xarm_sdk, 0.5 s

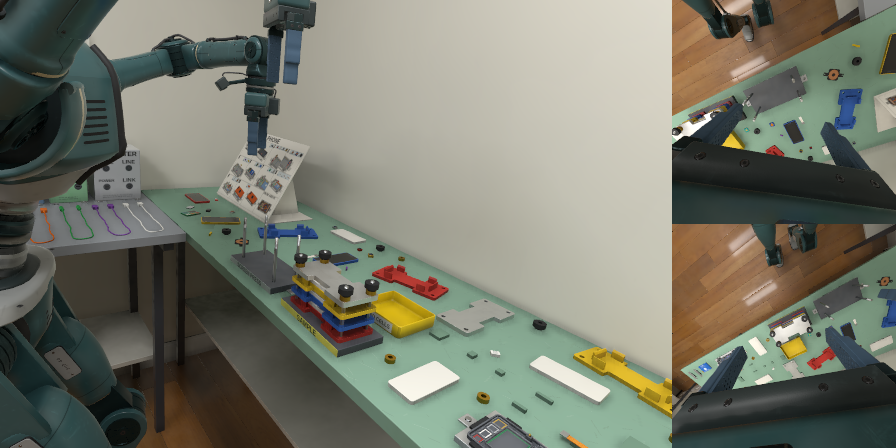R 404 -100 1285, 0 0 -100, 0 100 0, 110. L 430 198 1128, 1 0 -100, 36 93 0, 110. Base. Camera 235 -818 1269, 36 89 -29, 93 -35 11
right.set_servo_cartesian([404.4, -99.7, 1285.0, 179.9, 0.1, 179.9])
right.set_gripper_position(850)
left.set_servo_cartesian([429.7, 198.0, 1127.9, 179.7, 0.4, 159.2])
left.set_gripper_position(850)
base.move(0.0, 0.0, 0.0)

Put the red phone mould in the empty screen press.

right.set_servo_cartesian([404.8, -99.2, 1284.9, 180.0, 0.0, 179.9])
left.set_servo_cartesian([430.0, 198.3, 1127.6, 179.8, 0.3, 159.2])
base.move(118.9, 73.7, 0.9)
